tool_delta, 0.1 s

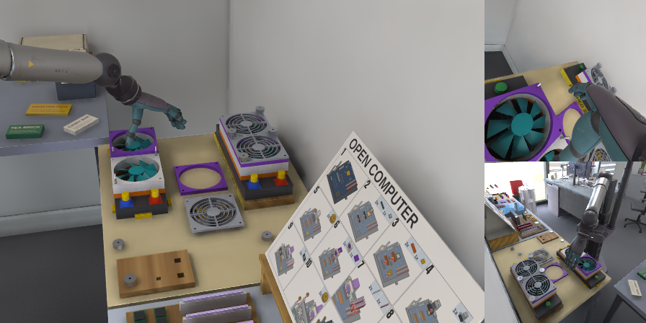R -210 741 1268, 7 99 -8, 75 0 66, 96, tips 15 -25 116, 21 117 117, 4 119 118, -13 119 114, -28 116 94. Base. Camera 848, 1 54 84, 100 -2 0

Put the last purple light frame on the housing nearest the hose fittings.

R469517504497501477500t500500500i500500500m500500500r500500500l500500500 B500500500
